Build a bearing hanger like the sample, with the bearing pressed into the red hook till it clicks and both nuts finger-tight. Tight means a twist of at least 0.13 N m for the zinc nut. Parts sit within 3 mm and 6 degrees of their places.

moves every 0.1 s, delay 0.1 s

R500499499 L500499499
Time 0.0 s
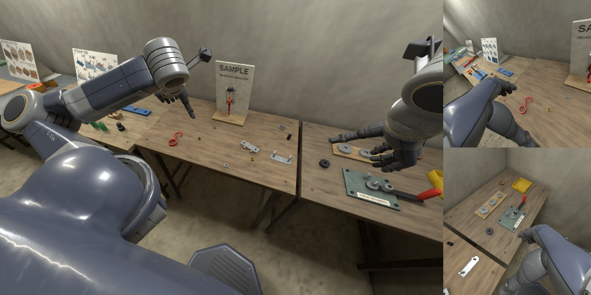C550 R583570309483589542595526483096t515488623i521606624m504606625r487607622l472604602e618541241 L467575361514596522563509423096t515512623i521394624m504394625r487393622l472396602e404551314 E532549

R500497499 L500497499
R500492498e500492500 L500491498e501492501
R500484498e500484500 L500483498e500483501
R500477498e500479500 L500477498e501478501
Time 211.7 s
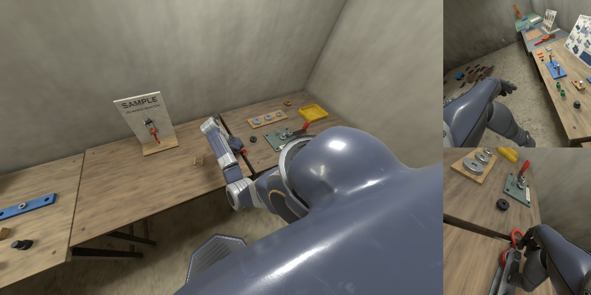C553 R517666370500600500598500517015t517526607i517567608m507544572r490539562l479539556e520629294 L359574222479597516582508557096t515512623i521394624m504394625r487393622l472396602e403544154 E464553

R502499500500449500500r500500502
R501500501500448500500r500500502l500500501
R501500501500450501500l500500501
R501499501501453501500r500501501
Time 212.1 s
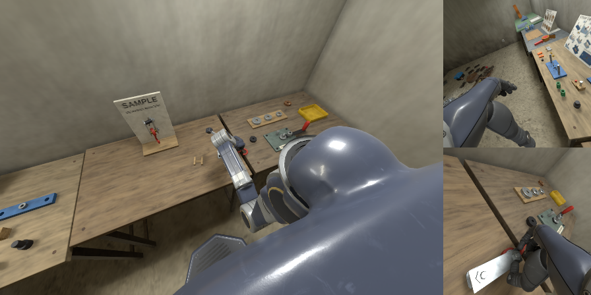C553 R517667371500600499558500582014t517526607i517567608m507543574r490540565l479539558e532634279 L358574223479597516582508557096t515512623i521394624m504394625r487393622l472396602e402544155 E464553

R502499501501455501500
R502500501501456500500
R501500501501457501500
R501500501500457501500
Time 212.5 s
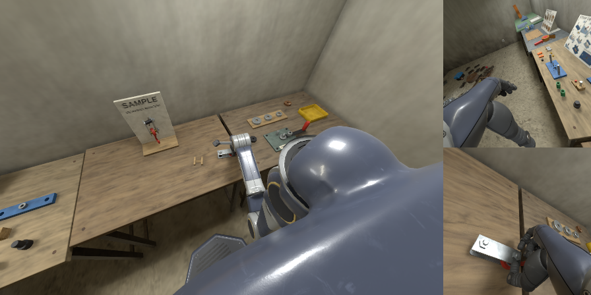C553 R517666371501600500491500600014t517526607i517567608m507543574r490540566l479539559e535634271 L358574223479597516582508557096t515512623i521394624m504394625r487393622l472396602e402544155 E464553

R501500501500455500500
R500500501500453500500
R500500501500450501500
R500499500500449501500
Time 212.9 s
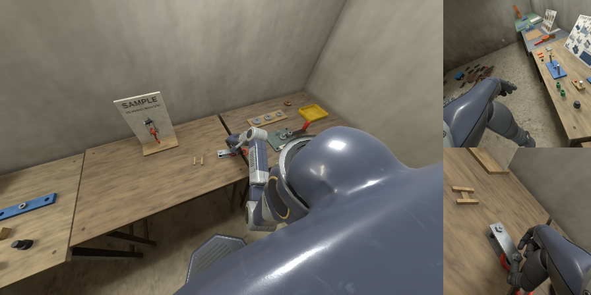C553 R516667371501600500430501571014t517526607i517567608m507543574r490540566l479539559e533633281 L358574223479597516582508557096t515512623i521394624m504394625r487393622l472396602e402544155 E464553

R501499500500449500500
R501499499500458500500
R501499499500479500500
hold
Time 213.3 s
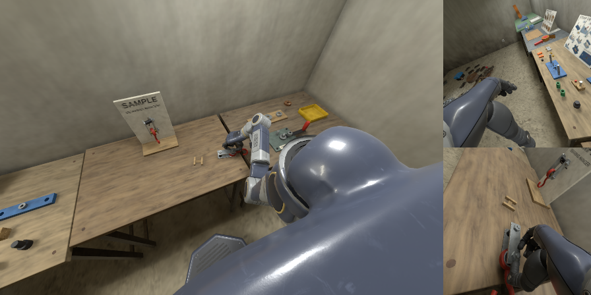C553 R516666371500600501400500507014t517526607i517567608m507543574r490540566l479539559e534629299 L358574223479597516582508557096t515512623i521394624m504394625r487393622l472396602e402544154 E464553

hold
hold
Rt499493501i499507499
Rt498487505i498515506
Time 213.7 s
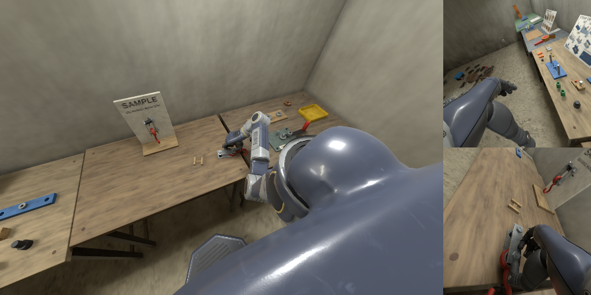C553 R516666371500600500400500502014t517526607i517567608m507543574r490540566l479539559e534628301 L359574222479597516582508557096t515512623i521394624m504394625r487393622l472396602e402544155 E464553

Rt497485510i498514509
Rt498490508
Ri499510506
Rt500498501i499512505
